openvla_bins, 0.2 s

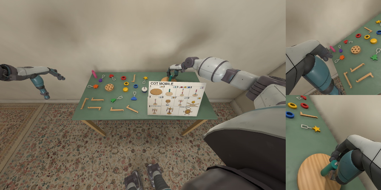R 291 -186 967, 0 59 81, -65 -62 45, 21, tips 20 39 153, 33 84 154, 9 79 154. L -511 -49 550, 0 58 81, -5 81 -58, 119, tips 22 14 152, 30 -130 154, 6 -130 154. Base. Head -20 54. Camera 775, 0 -59 -81

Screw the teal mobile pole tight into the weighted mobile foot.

129 128 129 128 106 97 48 128 127 128 128 129 128 128 129 128 128 128 128 128 128 128 255 128 128 128 128 128 128 128 128 128 128 128 128 128 128
